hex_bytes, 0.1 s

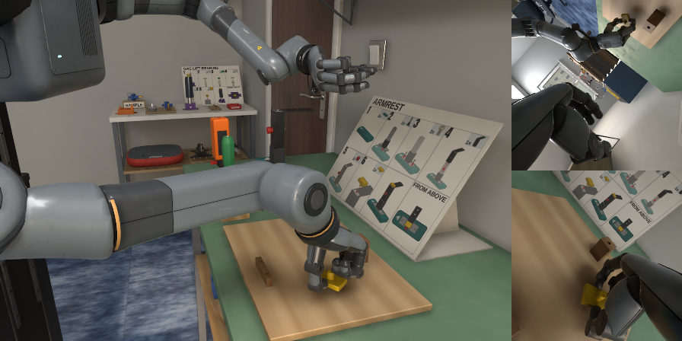R 126 379 528, 0 100 -1, 80 0 61, 14, tips 16 25 107, 26 66 109, 6 44 70, -13 40 62. L 213 56 744, 86 -4 -50, 48 -26 84, 38, tips 17 -19 124, 26 -74 125, 6 -74 125, -13 -40 67. Camera 400, 0 32 95, 100 1 0

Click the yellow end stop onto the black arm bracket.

8018007B3800800800FEF8008008008008008008008008008008008008008008008008008009B9800800800800800800800800800800800800
